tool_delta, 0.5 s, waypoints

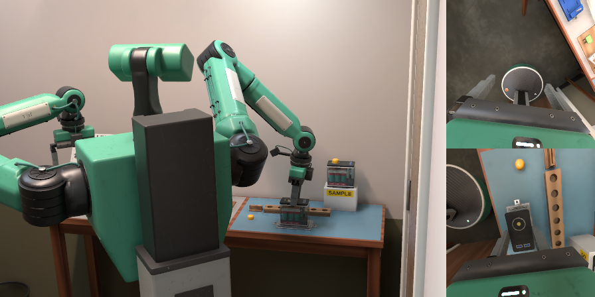R 204 713 1825, -13 99 4, 29 0 96, 49. L -454 527 1673, 0 100 0, 91 0 41, 110. Camera 806, -1 28 96, 100 5 0

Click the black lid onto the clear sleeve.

R500501499500500500515 L499500500500500500500
